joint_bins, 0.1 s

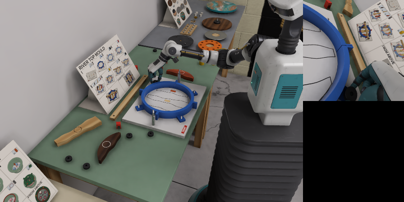R joints 13 50 90 66 -69 -26, 482 -464 50, 0 0 -100, 91 42 0, 13, tips 15 28 125, 15 66 126, 6 45 69, -10 42 62, -21 41 56. Torso joints 371. Base. Camera 442 907 970, 4 -79 -61, -100 -4 -1

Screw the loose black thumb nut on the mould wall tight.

128 128 128 128 128 128 48 127 127 128 128 129 128 128 128 128 128 128 128 128 128 128 128 128 128 128
